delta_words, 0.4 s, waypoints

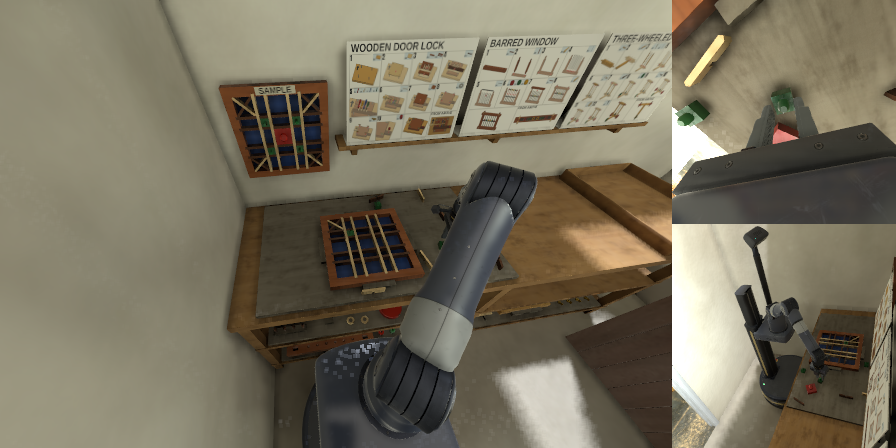R 433 699 546, -1 100 0, 10 0 99, 29. Base. Head -8 48. Camera 769, 0 74 67, 100 0 0

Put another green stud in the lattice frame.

R down 13 tipaway 0 B500500500
